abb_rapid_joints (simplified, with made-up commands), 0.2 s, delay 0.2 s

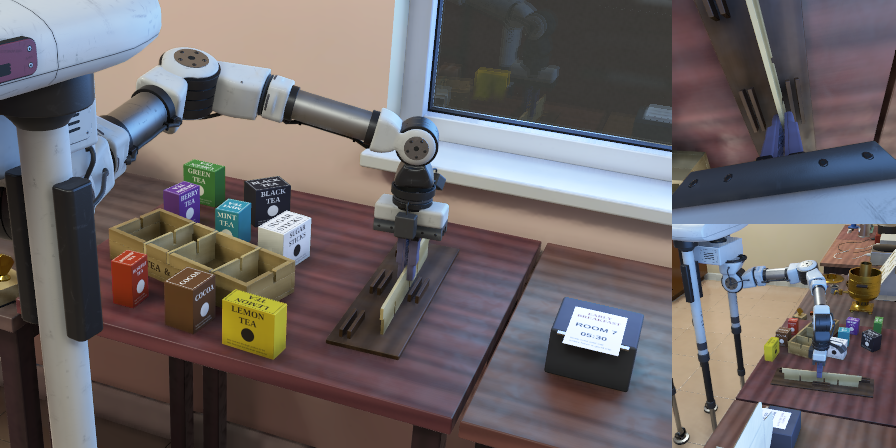R joints -14 101 104 84 77 77 -79, 760 -260 50, -1 -1 -100, 21 -98 1, 4. Torso joints 565. Base. Camera -507 -817 750, 80 44 -41, 50 -86 5
MoveAbsJ [-14.3,100.7,104.0,84.0,76.7,76.9,-78.7], v10, fine, tool0;
g_MoveTo 4.0;
Set_torso [565.3];
Set_base [0.0,0.0,0.0];

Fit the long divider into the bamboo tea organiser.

MoveAbsJ [-15.2,103.3,102.4,85.1,75.1,78.5,-80.3], v60, fine, tool0;
g_MoveTo 0.0;
Set_base [-0.2,0.1,0.0];
